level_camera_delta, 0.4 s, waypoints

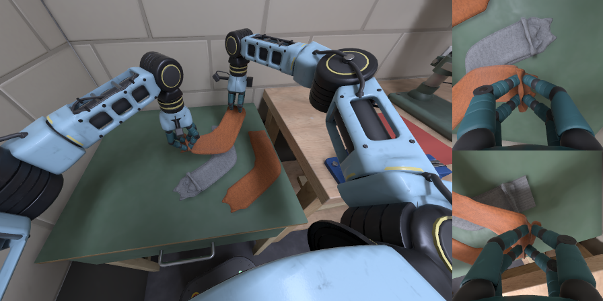R 42 360 549, 0 100 0, 22 -1 98, 0, tips 19 -4 132, 19 11 131, -19 1 130, -19 -15 130. L -137 360 344, 0 100 0, -94 0 -34, 0, tips 19 0 130, 19 -16 130, -19 -15 130, -19 0 130. Base. Head -24 49. Camera 627, 0 75 66, 100 0 0

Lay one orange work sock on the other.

R500500500t500531477i500457466m500464466r500539472 L500500500t500474481i500540472m500541472r500464467 B488516384
